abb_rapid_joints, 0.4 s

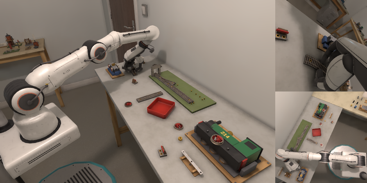R joints 0 71 26 -20 136 167, 730 106 3, 10 14 -98, -78 63 1, 12, tips 24 43 155, 25 89 157, 9 62 105, -14 57 94, -30 56 85. Torso joints 456. Base. Camera 6 -746 541, 56 64 -54, 71 -70 -8
MoveAbsJ [-0.1,71.1,25.8,-20.2,136.1,167.4], vmax, fine, tool0;
g_MoveTo 11.7;
Set_thumb [24.4,42.6,154.9];
Set_index [25.1,89.2,157.0];
Set_middle [9.1,62.0,105.3];
Set_ring [-13.9,57.1,93.9];
Set_little [-30.1,55.5,84.8];
Set_torso [455.9];
Set_base [0.0,0.0,0.0];

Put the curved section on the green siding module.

g_MoveTo 0.0;
Set_thumb [24.8,45.7,152.9];
Set_index [25.0,84.3,155.2];
Set_middle [9.1,62.0,101.7];
Set_ring [-13.9,57.6,90.2];
Set_little [-30.1,55.5,81.8];
